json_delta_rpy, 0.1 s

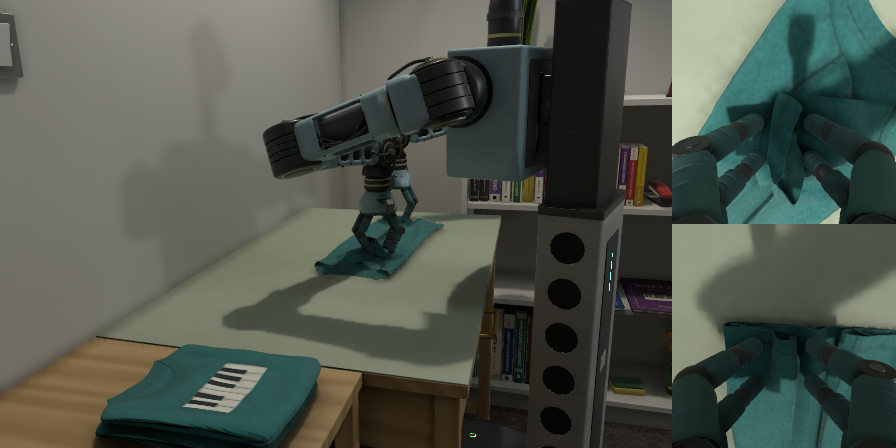R 448 -291 32, 0 0 -100, -98 -21 0, 35, tips 19 -26 131, 19 26 131, -19 26 131, -19 -26 131. L 329 8 33, -1 0 -100, 65 76 0, 34, tips 19 25 131, 19 -25 131, -19 -25 131, -19 25 131. Base. Camera -332 1096 413, 56 -79 -25, -82 -58 -3

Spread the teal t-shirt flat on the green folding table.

{"right": {"position": {"x": 0.1, "y": 0.0, "z": -1.2}}, "left": {"position": {"x": -0.1, "y": 0.1, "z": -1.5}}}
